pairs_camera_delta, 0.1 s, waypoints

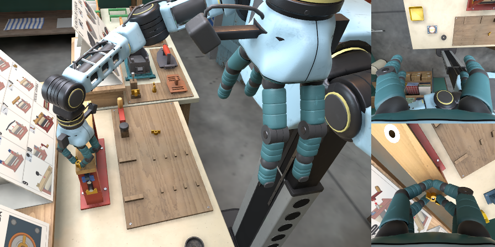R -281 90 778, -8 71 70, 94 29 -20, 0, tips 19 -6 127, 19 5 126, -19 13 130, -19 -13 130. L 82 0 322, -7 72 69, -22 -69 69, 112, tips 19 66 131, 19 -66 131, -19 -66 131, -19 66 131. Base. Camera 1636, 7 -72 -69

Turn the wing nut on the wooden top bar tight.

R: position x=+8 y=+4 z=-3 rotation rx=-2.5 ry=+22.1 rz=+20.9 thumb thumb_x=+0 thumb_y=+24 thumb_z=-18 index index_x=+0 index_y=-32 index_z=-28 middle middle_x=+0 middle_y=-44 middle_z=-38 ring ring_x=+0 ring_y=+44 ring_z=-38 | L: position x=+0 y=+0 z=+0 rotation rx=-0.1 ry=+0.0 rz=+0.0 | base forward=+0 left=-1 turn_left=-0.1
